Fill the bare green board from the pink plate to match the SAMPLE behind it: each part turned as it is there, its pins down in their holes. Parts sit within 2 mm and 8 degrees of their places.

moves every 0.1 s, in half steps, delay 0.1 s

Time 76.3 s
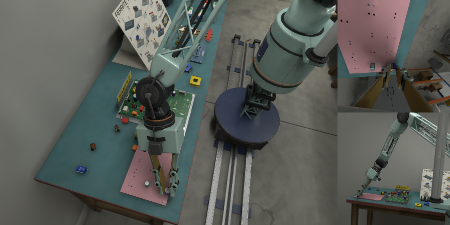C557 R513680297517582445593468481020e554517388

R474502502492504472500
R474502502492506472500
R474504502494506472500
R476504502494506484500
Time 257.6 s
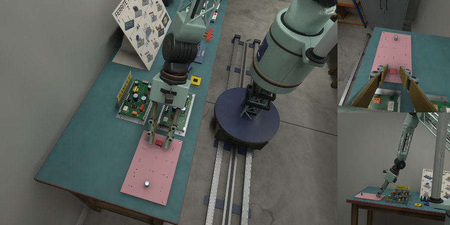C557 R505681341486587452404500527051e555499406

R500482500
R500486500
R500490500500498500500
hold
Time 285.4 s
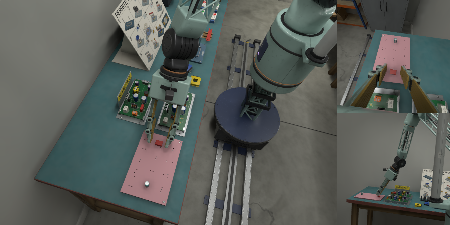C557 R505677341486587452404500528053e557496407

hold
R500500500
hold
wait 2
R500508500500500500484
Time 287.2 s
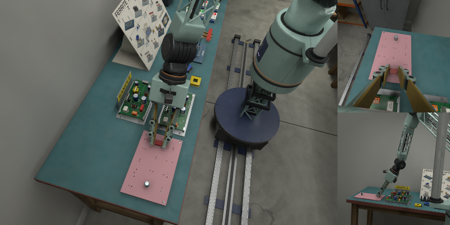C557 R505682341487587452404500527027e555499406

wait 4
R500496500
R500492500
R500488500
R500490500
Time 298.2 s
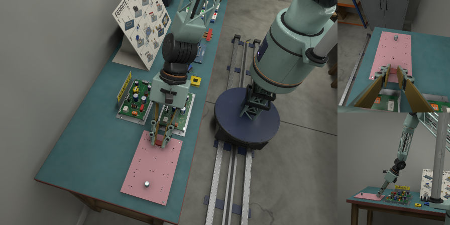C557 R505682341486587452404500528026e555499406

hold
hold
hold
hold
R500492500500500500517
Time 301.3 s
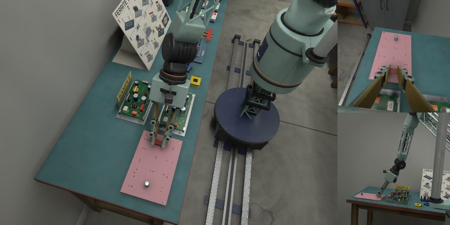C557 R505681341486586452404500527026e555499406

R500490500
hold
R500500500500502500500
R500508500
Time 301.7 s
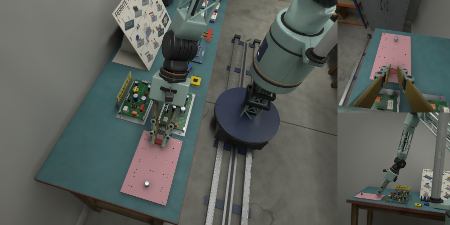C557 R505679341486587452404500527026e556498407

R502512500
R500512500
R500508500
R500504500
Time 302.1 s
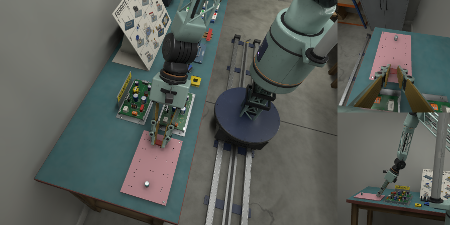C557 R505681341486586452404500528026e555499406

hold
hold
hold
R500500500500500500510
hold
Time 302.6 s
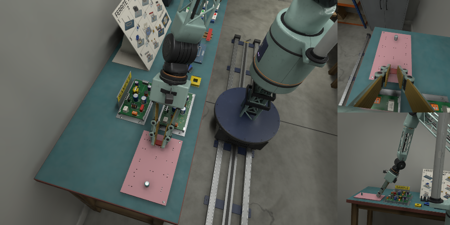C557 R506682341486587452404500528026e555499406

hold
hold
hold
hold
R500494500500500500517
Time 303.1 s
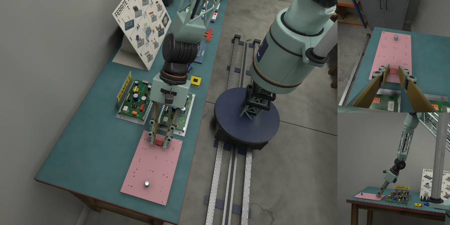C557 R506682341486587452404500528036e555499406

R500486500
R500480500
R500482500
R500486500
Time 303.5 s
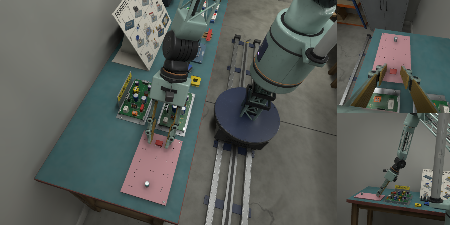C557 R505679341486586452404500528053e556498406

R500490498
R500494498500498500500
hold
hold
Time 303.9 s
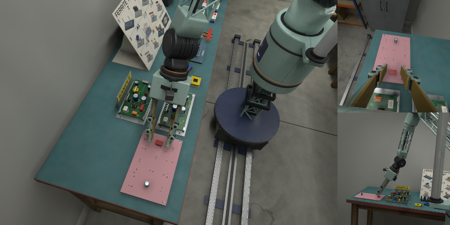C557 R505677341486587452404500527053e557496407

R500508502500500500484
R500516502
R500520502
R500516500
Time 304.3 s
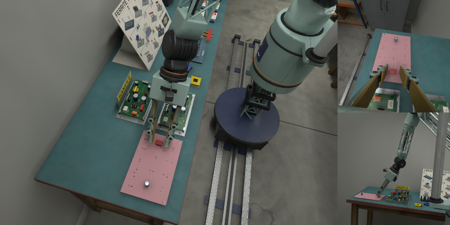C557 R505679341486587452404500527039e557497407

R500512500
R500510500
hold
R500502500
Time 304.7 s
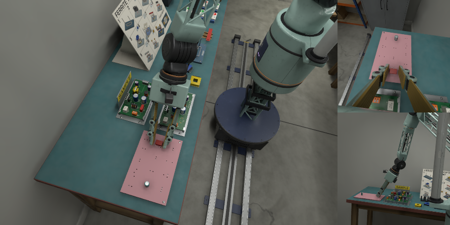C557 R505682341486587452404500527037e555499406

hold
R500500500500500500463
hold
hold
hold
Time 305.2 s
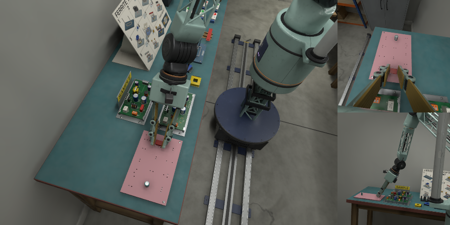C557 R505682341486587452404500527026e555499406

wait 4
R500496500
R500492500
R500488500
R500488500
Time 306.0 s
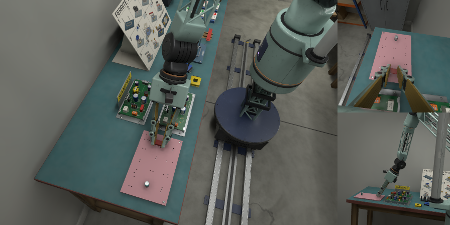C557 R505681341486586452404500527026e555499406

hold
R500500500500502500500
R500508500
R500510500
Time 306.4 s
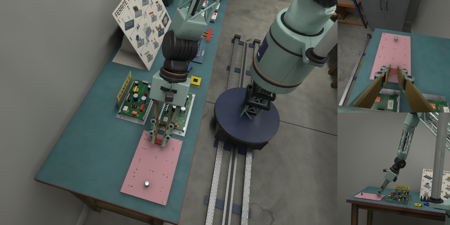C557 R505679341486587452404500527026e556498406

R500510500
R500510500
hold
R500502500
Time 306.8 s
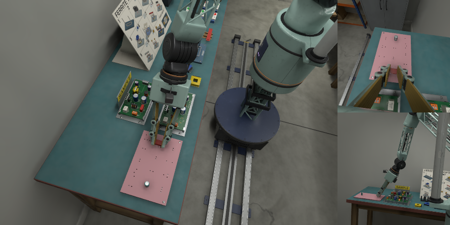C557 R505681341486587452404500528026e555499406

hold
hold
R500500500500500500510
hold
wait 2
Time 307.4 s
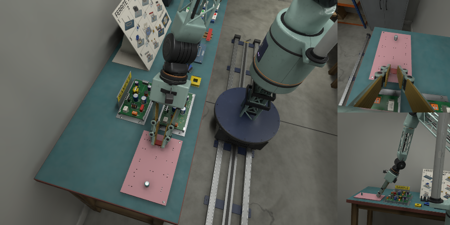C557 R505682341486587452404500528026e555499406

hold
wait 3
R500494500500500500517
R500486500
R500480500
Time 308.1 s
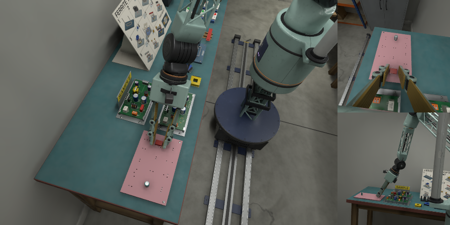C557 R505681341486586452404500528036e555499406

R500480500
R500486500
R500492498
R498496498500498500500
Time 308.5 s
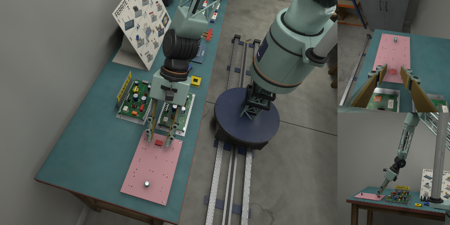C557 R505678342486587452404500528053e557496407

hold
hold
hold
R502508500500500500484
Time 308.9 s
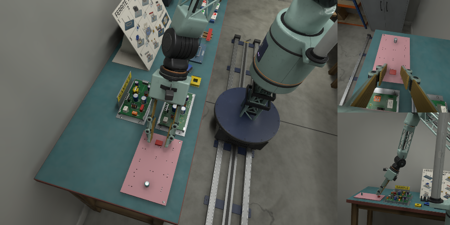C557 R505677341486587452404500527053e557496407

R502516502
R500520502
R500518502
R500514500
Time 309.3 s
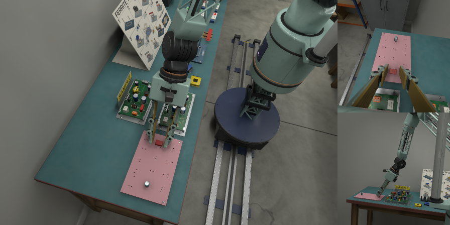C557 R505680342486587452404500527037e556498406

R500510500
hold
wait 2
R500500500500500500463
hold
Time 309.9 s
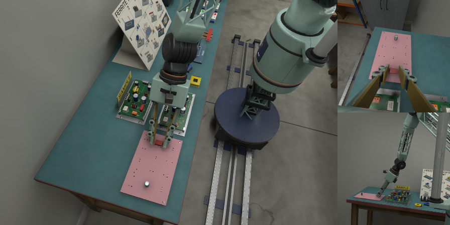C557 R505682342486587452404500527037e555499406

hold
hold
hold
hold
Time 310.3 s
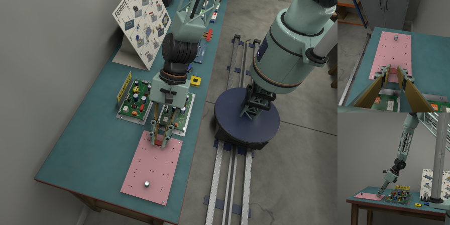C557 R505682342486587452404500527026e555499406

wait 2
R500496500
R500492500
R500488500
R500488500
hold
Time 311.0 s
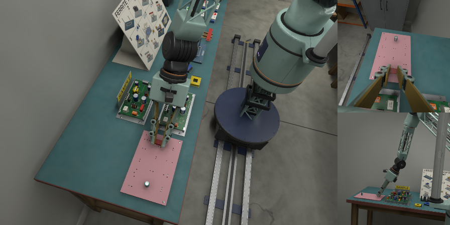C557 R505680342486586452404500527026e556498406

R502500500
R502506500500502500500
R500510500
R500512500
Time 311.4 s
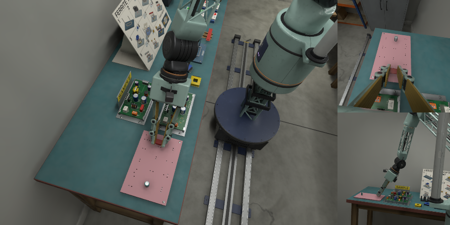C557 R506680342486587452404500528026e556498406

R500510500
hold
R500500500
hold
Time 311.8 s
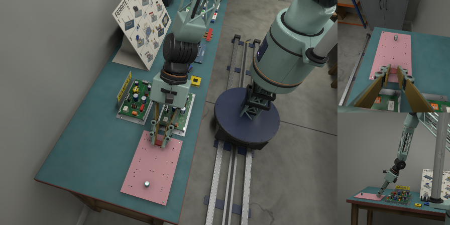C557 R506682342486587452404500528026e555499406

hold
R500500500500500500510
hold
hold
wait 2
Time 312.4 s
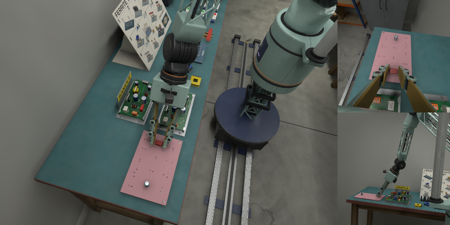C557 R506682342486587452404500528036e555499406

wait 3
R500494500500500500517
R500488500
R500482500
R500482498
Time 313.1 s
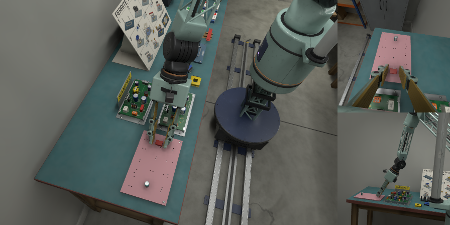C557 R506680342486586452404500528048e556498406

R500486498
R500490498
hold
R500496500
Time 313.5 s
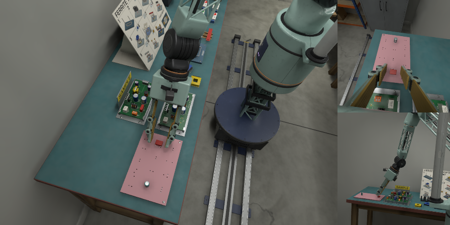C557 R505677341486587452404500528053e557496407

hold
hold
hold
R500510500500500500484
R500518500
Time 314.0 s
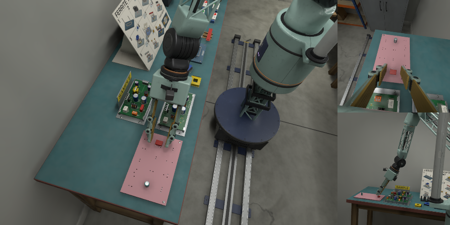C557 R505677341486587452404500528053e558496407

R500520500
R500516500
R500512500
R500510500
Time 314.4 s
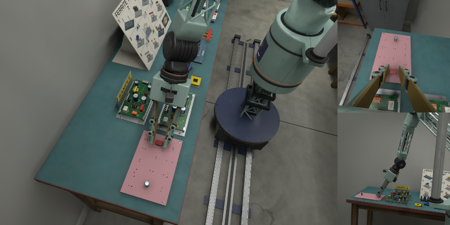C557 R506680341486586452404500528037e556498406

R500504500
hold
hold
R500500500500500500463
